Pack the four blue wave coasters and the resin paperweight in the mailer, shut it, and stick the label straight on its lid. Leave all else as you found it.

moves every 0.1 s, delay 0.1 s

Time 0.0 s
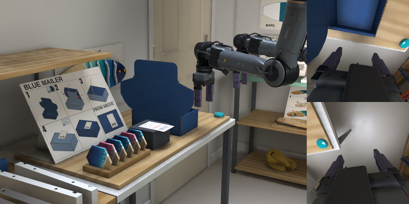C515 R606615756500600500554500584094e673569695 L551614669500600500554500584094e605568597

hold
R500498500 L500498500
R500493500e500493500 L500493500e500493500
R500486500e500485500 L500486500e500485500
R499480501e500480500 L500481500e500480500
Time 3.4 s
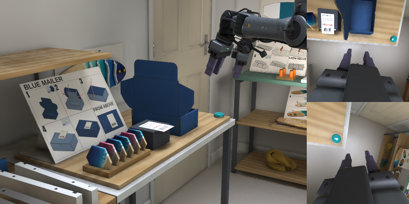C515 R593600729485590541508460591041e686527721 L555581649466591523564505577035e608528549

R486525469492474489500e484509478 L497510466507504512500e480469448
R488519474489475490500 L495510466506504510500e489472458
R491513476487476491500 L495511467506503509500
R493508480486477492500 L495510470505503508500
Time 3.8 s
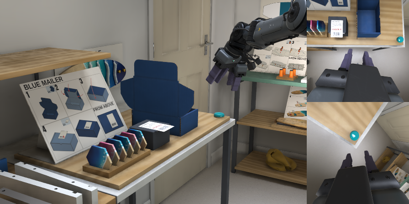C515 R588610717487596526471471591041e681530713 L554585635454583532567508574035e602518533

R495503484486480493500 L495509473504503507500
R497500487487483494500 L494508478504502506500
R498499491490488496500 L496506484503501504500
R499499495494493498500 L498504490501500503500
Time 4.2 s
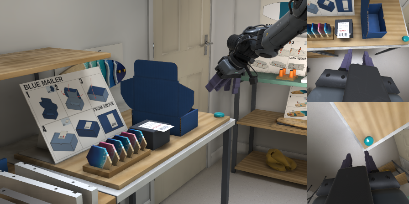C515 R585612709493600502442494581041e674533702 L552589623447575540569510572035e602510523

R500500498497497499500 L499502495
L500501499500500500500
R499499500
hold
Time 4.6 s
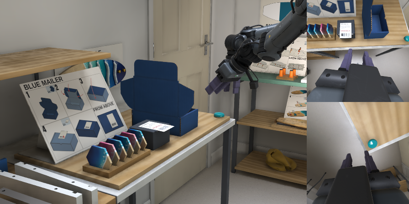C515 R585612708495600496436500577041e671533699 L551590621445573541569511572035e603508522

B501500501
B508500505
B519500511
B530500518
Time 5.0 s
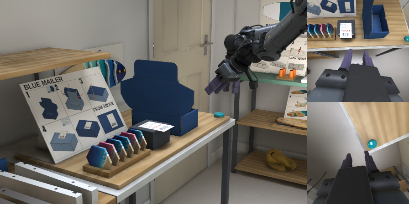C515 R584612707495600496436500577041e669533700 L551590620445573541568511572035e602508522

B540500524
B549500529
B556500533
B561500536
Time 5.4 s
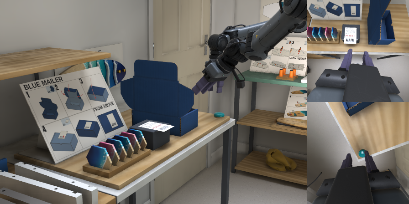C515 R564611711495600495431500572041e650533709 L537590622442573537563511577035e595508527

B564501538
B564501538
B562501537
B558500535
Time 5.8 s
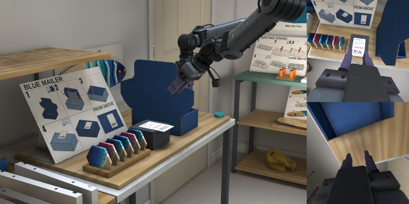C515 R531611714496600495423500564041e616533722 L514590622438573530554511584035e583508535

B552500531
B545500526
B535500521
B525500515
